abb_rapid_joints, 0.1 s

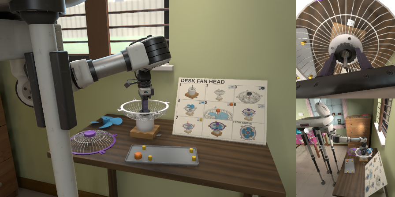R joints 66 106 -102 99 -76 76 93, 735 -156 889, 0 0 -100, 89 46 0, 51. Torso joints 623. Base. Camera -284 -505 1234, 92 30 -26, 30 -95 -2
MoveAbsJ [65.6,105.7,-102.5,99.4,-76.1,75.7,93.1], vmax, fine, tool0;
g_MoveTo 50.7;
Set_torso [623.2];
Set_base [0.0,0.0,0.0];

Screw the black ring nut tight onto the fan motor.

MoveAbsJ [65.6,107.4,-103.9,99.7,-74.3,73.7,121.5], vmax, fine, tool0;
g_MoveTo 40.7;
Set_base [-0.1,0.0,0.0];
